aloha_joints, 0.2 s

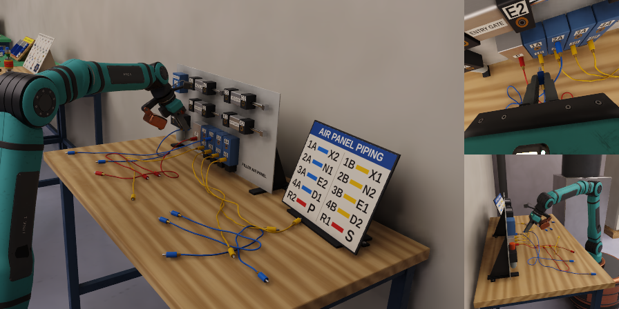R joints -44 9 87 -21 57 -138, 673 505 161, 53 9 -84, 17 -98 0, 12. Base. Camera 192 -1059 617, 38 87 -32, 92 -38 5
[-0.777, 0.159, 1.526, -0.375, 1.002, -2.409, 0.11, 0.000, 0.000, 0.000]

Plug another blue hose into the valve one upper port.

[-0.748, 0.188, 1.546, -0.353, 0.921, -2.463, 0.00, 0.000, 0.000, 0.000]
